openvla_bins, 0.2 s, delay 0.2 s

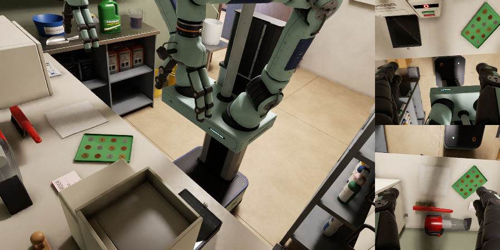R -394 -321 881, -13 77 62, 70 51 -50, 152, tips 0 -92 177, 15 90 178, -15 90 178. L -19 -77 677, -12 77 62, -70 -51 50, 152, tips 0 92 177, 15 -91 178, -15 -91 178. Camera 706, 12 -77 -62

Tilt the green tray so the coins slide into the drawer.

136 153 127 126 140 137 255 128 128 128 128 128 128 128 128 128 145 139 116 128 128 128 255 128 128 128 128 128 128 128 128 128
